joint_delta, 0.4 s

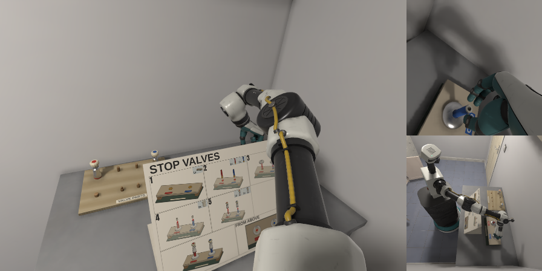R joints -38 114 38 -83 77 -93, 309 -780 979, -6 -1 -100, -58 -81 4, 22, tips 15 28 124, 24 65 125, 7 66 125, -10 41 66, -22 39 59. Torso joints 280. Base. Head -55 26. Camera 89 -82 1405, 48 -73 -48, -81 -58 7

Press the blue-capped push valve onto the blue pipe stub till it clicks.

R516502499491512494499t500500500i500500500m500500500r500500500l501500499 B500500500
